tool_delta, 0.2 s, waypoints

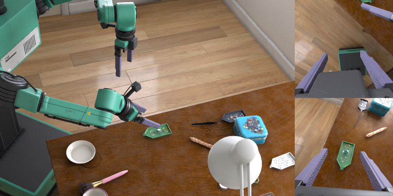R 74 1112 979, 63 70 33, 53 -7 -85, 80. L -23 1012 1136, 0 100 0, -41 0 -91, 80. Camera 1198, 4 72 69, 100 -6 0

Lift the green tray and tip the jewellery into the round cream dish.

R490503518490505519500 L500500500
